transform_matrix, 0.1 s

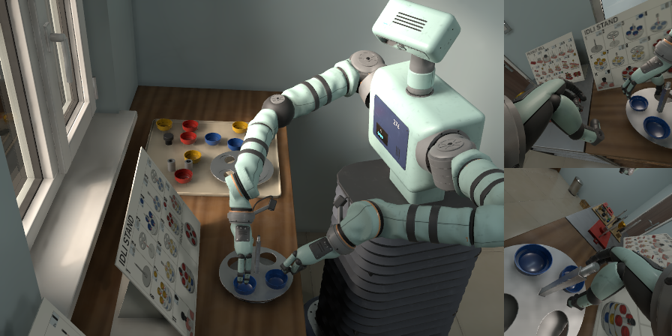R 545 175 81, 0 1 -100, 28 96 1, 66, tips 12 0 104, 18 79 105, 3 79 105. L 468 313 203, 11 -35 -93, -97 -24 -2, 27, tips 14 -12 90, 13 -66 91, 5 -36 62. Base. Camera 841 1094 1070, -25 -77 -58, -96 28 5
right matrix: -0.960 0.281 -0.001 0.545 0.281 0.960 0.011 0.175 0.004 0.010 -1.000 0.081; gripper: 0.066; thumb: 0.012 0.000 0.104; index: 0.018 0.079 0.105; middle: 0.003 0.079 0.105
left matrix: 0.214 -0.971 0.105 0.468 -0.905 -0.238 -0.352 0.313 0.367 -0.020 -0.930 0.203; gripper: 0.027; thumb: 0.014 -0.012 0.090; index: 0.013 -0.066 0.091; middle: 0.005 -0.036 0.062
base: 0.000 0.000 0.000

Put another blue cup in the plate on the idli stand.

right matrix: -0.909 0.416 -0.005 0.547 0.416 0.909 0.032 0.133 0.018 0.028 -0.999 0.093; thumb: 0.012 -0.001 0.104; index: 0.018 0.078 0.105; middle: 0.003 0.078 0.105
left matrix: 0.214 -0.971 0.105 0.468 -0.906 -0.238 -0.351 0.313 0.366 -0.020 -0.931 0.203; index: 0.013 -0.066 0.092; middle: 0.005 -0.037 0.062
